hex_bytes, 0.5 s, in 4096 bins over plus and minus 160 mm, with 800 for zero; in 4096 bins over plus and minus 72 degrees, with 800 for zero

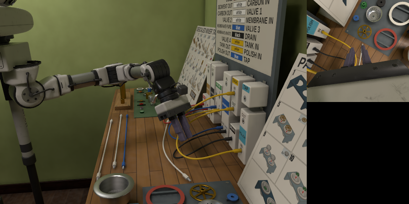R 86 358 736, 35 87 -35, -70 0 -71, 20. Base. Camera 505, -1 31 95, 100 4 0

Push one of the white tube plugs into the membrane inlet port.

643848AFD7827F68E4D09800800800
